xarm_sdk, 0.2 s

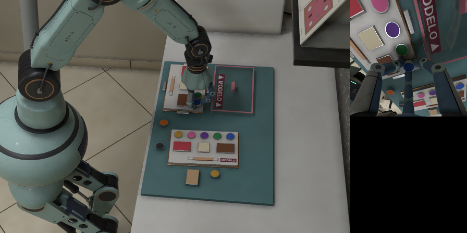R 429 53 40, 0 -1 -100, 51 -86 0, 22, tips 0 -19 147, 17 9 146, -17 9 146. Base. Camera 343 -1212 1408, 1 66 -75, 100 -4 -3
arm.set_servo_cartesian([429.4, 53.2, 40.2, 179.8, 0.3, 30.4])
arm.set_gripper_position(132)
arm.move_thumb(0.0, -18.7, 146.5)
arm.move_index(16.8, 9.5, 146.3)
arm.move_middle(-16.7, 9.4, 146.3)
base.move(0.0, 0.0, 0.0)

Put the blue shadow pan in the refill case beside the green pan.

arm.set_servo_cartesian([429.4, 53.2, 38.5, 179.8, 0.3, 30.4])
arm.set_gripper_position(45)
arm.move_thumb(0.0, -15.7, 145.5)
arm.move_index(12.8, 6.5, 145.3)
arm.move_middle(-12.7, 8.4, 145.3)
